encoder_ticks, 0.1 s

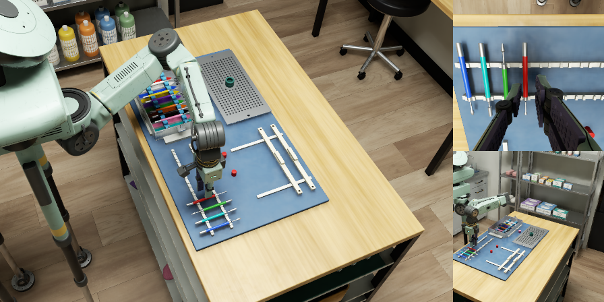R joints -22 109 78 119 -112 -91 -99, 529 -263 73, 0 1 -100, 1 100 1, 20. Torso joints 618. Base. Camera 186 -983 1289, 30 54 -79, 91 -41 6
1795,3283,2934,3401,772,1008,927,20,618,0,0,2048

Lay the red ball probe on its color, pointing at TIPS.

1803,3273,2950,3407,791,1022,920,20,618,0,0,2048
